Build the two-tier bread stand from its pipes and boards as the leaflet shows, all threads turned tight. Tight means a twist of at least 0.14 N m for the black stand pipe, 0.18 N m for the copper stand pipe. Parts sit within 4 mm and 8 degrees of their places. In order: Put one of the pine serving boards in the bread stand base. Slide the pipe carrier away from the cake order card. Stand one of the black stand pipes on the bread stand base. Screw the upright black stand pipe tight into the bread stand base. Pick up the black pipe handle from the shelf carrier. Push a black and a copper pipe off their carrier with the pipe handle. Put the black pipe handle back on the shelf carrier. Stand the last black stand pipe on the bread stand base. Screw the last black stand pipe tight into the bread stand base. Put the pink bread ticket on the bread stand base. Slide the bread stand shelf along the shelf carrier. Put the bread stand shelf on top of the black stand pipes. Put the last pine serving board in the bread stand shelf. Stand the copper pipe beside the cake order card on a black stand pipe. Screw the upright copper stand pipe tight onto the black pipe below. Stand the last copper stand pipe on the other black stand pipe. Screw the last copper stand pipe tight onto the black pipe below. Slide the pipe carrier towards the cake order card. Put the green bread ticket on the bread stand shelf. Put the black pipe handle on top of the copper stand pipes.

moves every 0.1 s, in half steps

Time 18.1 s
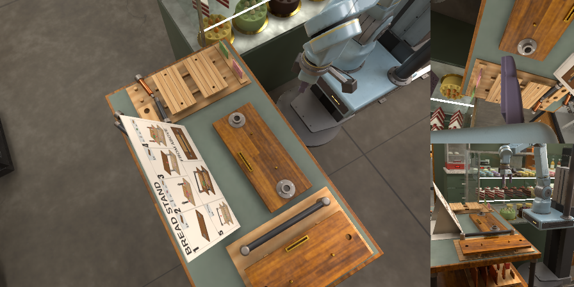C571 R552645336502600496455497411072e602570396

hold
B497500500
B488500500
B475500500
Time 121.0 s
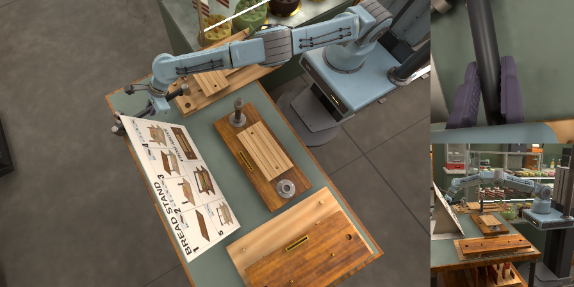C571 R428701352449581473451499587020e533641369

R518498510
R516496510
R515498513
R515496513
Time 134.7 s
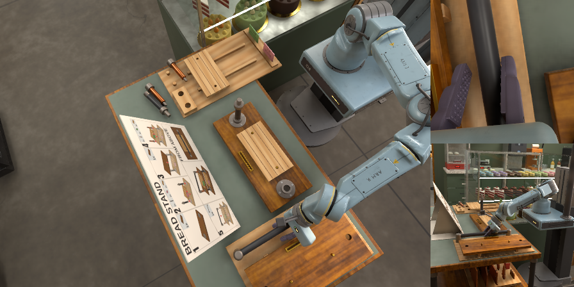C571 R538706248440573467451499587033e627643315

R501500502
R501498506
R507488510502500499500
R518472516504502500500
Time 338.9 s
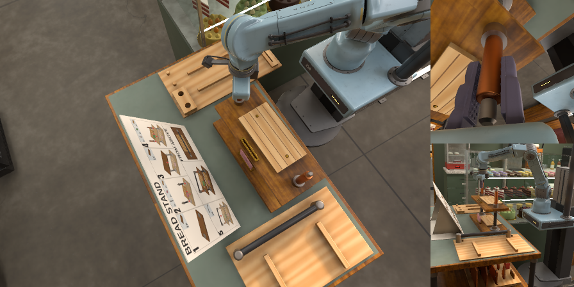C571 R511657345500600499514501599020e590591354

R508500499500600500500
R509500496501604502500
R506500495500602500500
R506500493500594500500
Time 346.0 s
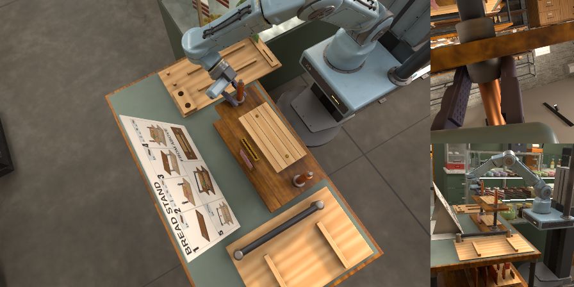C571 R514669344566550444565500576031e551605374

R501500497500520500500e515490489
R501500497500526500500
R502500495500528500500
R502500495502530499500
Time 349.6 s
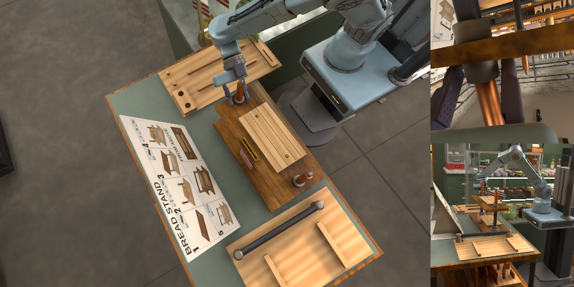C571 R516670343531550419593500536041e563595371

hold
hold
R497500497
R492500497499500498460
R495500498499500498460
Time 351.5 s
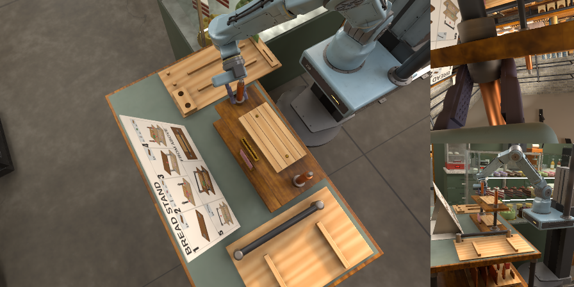C571 R514670342529550418594500533029e563595371

R500500500500506500500
R502500499500506500500
R500500500500508500500
hold
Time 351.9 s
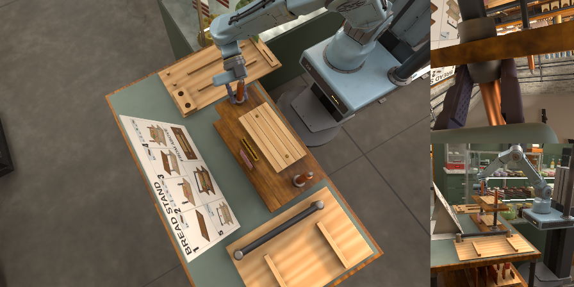C571 R514670342526550417595500531029e564595370

R500500500500500500500
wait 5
R500500500500502500500
hold
R500500500500504500500
R500500500500506500500
hold
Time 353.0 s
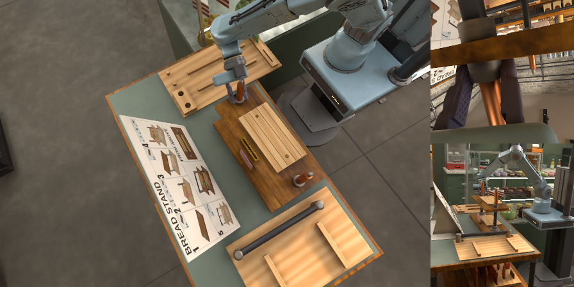C571 R514670342526550417596500530029e565595370

R500500500500506500500
hold
hold
R500500500500504500500
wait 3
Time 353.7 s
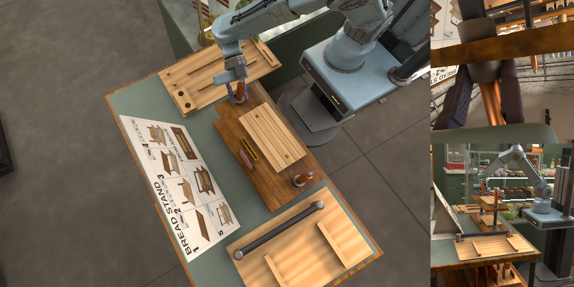C571 R514670342524550417596500528029e565595370

R500500500500504500513
hold
hold
hold
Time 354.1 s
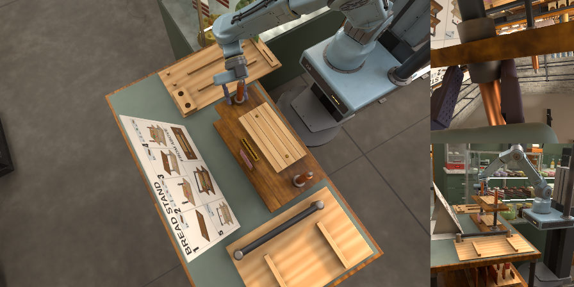C571 R514670342523550416596500527042e565595370

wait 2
R502500499
R504498500
R503494507502504499500
R500488520507510497500
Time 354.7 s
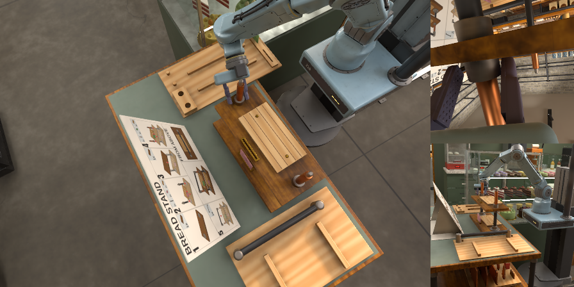C571 R515669342522550416597500525042e566594370

R494484531510516493500
R487482539514524492500
R474500549516528491482
R465528558515528489500e481514497
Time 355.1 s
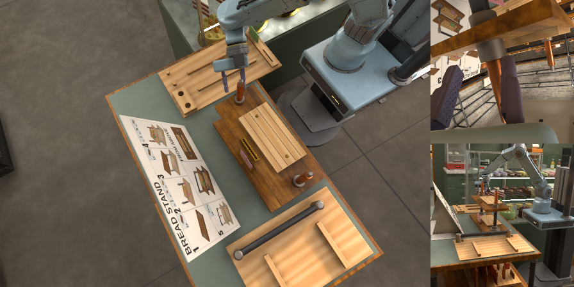C571 R512667351512557419599492509042e569590373

R455552566515532489500e465528491
R454564573519538489500e463534490
R458568582525546487500e467534486
R464568586528550485500e473534479
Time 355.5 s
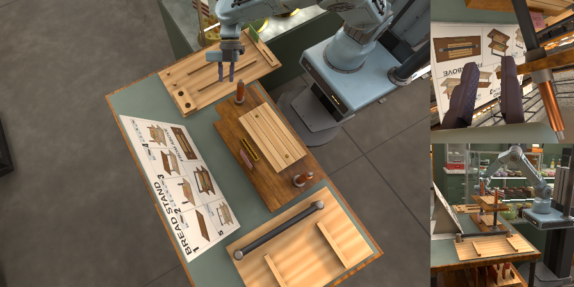C571 R502680367495568427596484478024e562597370

R473564591529552487500e477534478
R480560597530552489500e479536477
R486556601532552488500e478540475
R491552603531550490500e477542478
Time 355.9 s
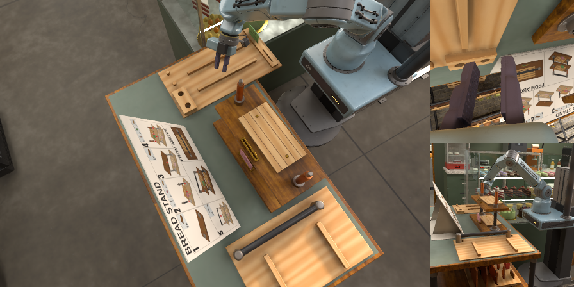C571 R497693388478584450578484440024e556605366

R497548605532548492500e477544478
R505542603530544493500e476546480
R506532587525538493500e478540486
R504522562518528496500e484530490
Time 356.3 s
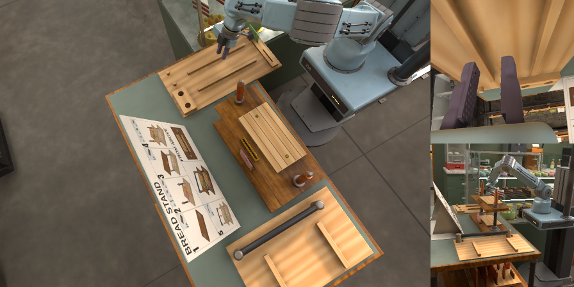C571 R497702409471593477553496416024e551614362

R502512534511514500500e492518493
R501506513504506500500
R501502502
hold
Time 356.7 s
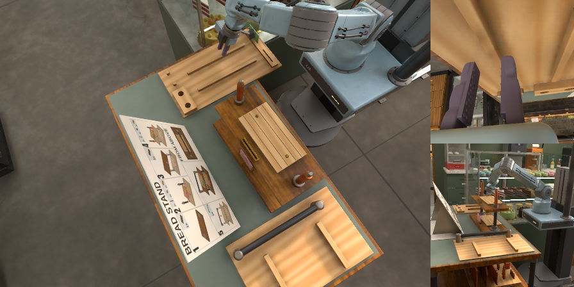C571 R497704414470594483547500412024e550617361

hold
R495510498500496500500
R490520498
R490524498500496500500
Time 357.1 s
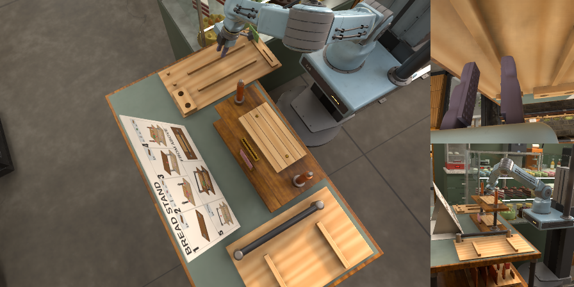C571 R496707413470594483549500413024e549618362

R497522499
R500520500
R500518500
R500512500
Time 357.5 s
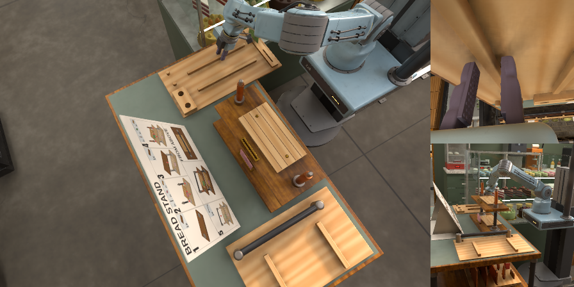C571 R496711413470594482550500413024e547621362

R501508502
R498504505
R495502509e493508503
R496500506e496508500
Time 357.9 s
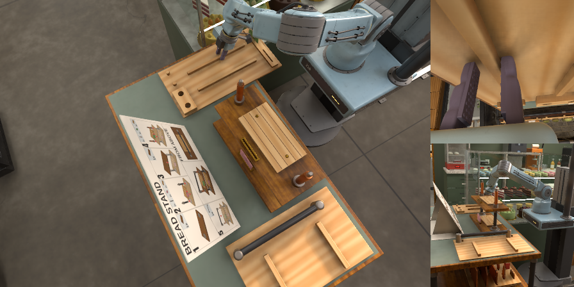C571 R495712414470594483550500413024e545622363

hold
hold
R500500500500500500476
hold
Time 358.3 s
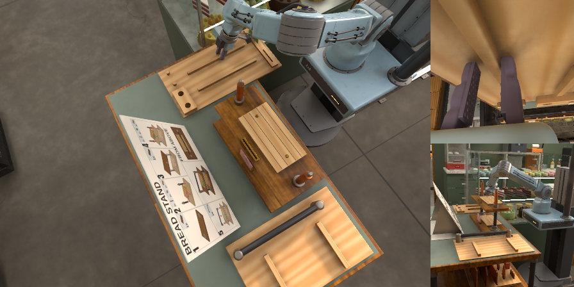C571 R495712414470594483550500413020e545623362

hold
hold
hold
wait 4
R497500499
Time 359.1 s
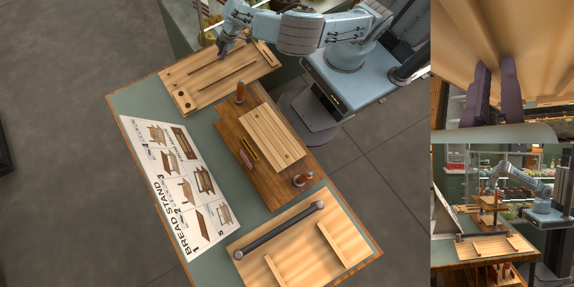C571 R495712414470594483550500413012e545623362

R495500498
R491500495
R487500491
R482500489
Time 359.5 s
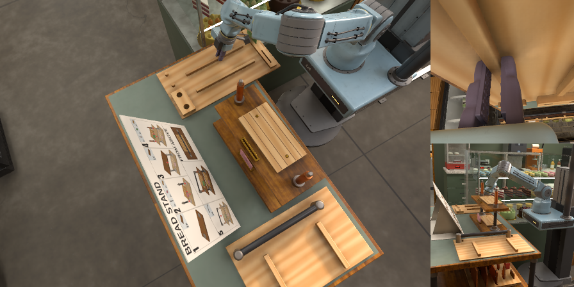C571 R493712413470594482550500413012e545623362

R479500488
R476500485
R470500483
R469500481
